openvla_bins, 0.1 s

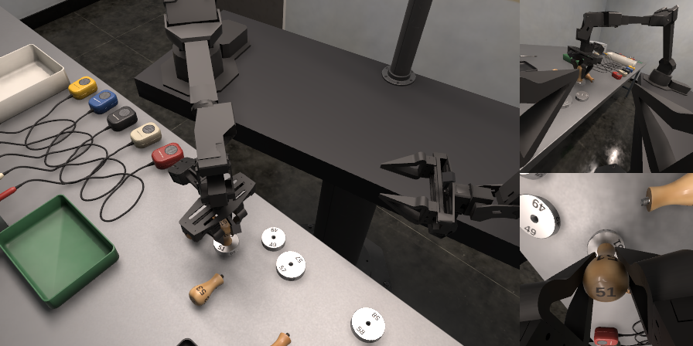R -67 119 828, 3 65 76, -68 57 -47, 24. L 219 16 744, -98 -15 13, 20 -75 62, 66. Camera 756, -1 -65 -76

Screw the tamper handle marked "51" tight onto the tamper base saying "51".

128 130 130 129 128 128 54 128 128 128 128 128 128 253
